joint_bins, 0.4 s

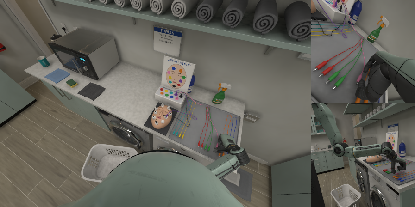R joints 58 11 83 29 -67 -49, 459 -396 25, 4 0 -100, 97 -23 4, 17, tips 22 31 129, 23 81 130, 8 53 89, -13 49 79. Torso joints 839. Base. Camera 104 8 911, 60 7 -80, 11 -99 0

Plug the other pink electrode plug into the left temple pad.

130 133 124 136 117 107 28 128 131 128 128 125 128 128 128 128 128 128 128 128 128 128 128
